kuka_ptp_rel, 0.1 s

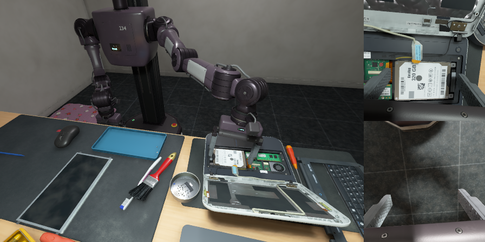R joints 14 -7 -37 91 10 -106 28, 442 32 612, 0 0 -100, 0 100 0, 110. L joints 73 31 22 24 24 -92 124, 637 596 793, 24 -12 -96, 4 -99 13, 110. Torso joints 523. Camera 1022 550 1227, -75 -20 -63, -23 97 -4

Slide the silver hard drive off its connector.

R: PTP_REL {A1 0.03, A2 -0.02, A3 0.00, A4 -0.05, A5 0.00, A6 0.00, A7 0.01}
L: PTP_REL {A1 -0.12, A2 0.03, A3 0.21, A4 -0.18, A5 -0.07, A6 0.27, A7 -0.04}
L: GRIP(110.0)
